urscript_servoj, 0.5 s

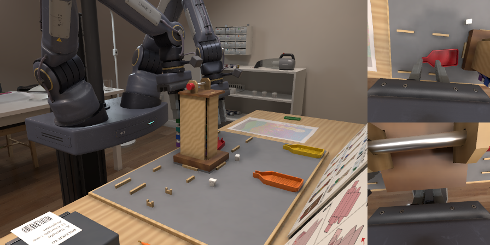R joints -2 36 40 117 -55 56 79, 374 -37 141, 14 0 -99, -3 -100 0, 16. L joints -28 32 -16 120 -33 25 40, 422 131 91, 21 -1 -98, -3 -100 0, 29. Torso joints 535. Base. Camera 853 -721 354, -54 80 -28, 83 56 -1
servoj([-0.0295, 0.6276, 0.7010, 2.0441, -0.9587, 0.9856, 1.3733]) # right
rq_move(218) # right
servoj([-0.4851, 0.5573, -0.2841, 2.0975, -0.5700, 0.4410, 0.6973]) # left
rq_move(189) # left
set_torso([0.535])
set_base([0.000, 0.000, 0.0000])

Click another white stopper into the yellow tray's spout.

servoj([-0.0266, 0.5997, 0.7214, 2.0437, -0.9236, 1.0064, 1.3550]) # right
rq_move(196) # right
servoj([-0.4629, 0.5575, -0.2472, 2.0995, -0.5725, 0.4569, 0.6340]) # left
set_base([0.000, 0.000, -0.0001])
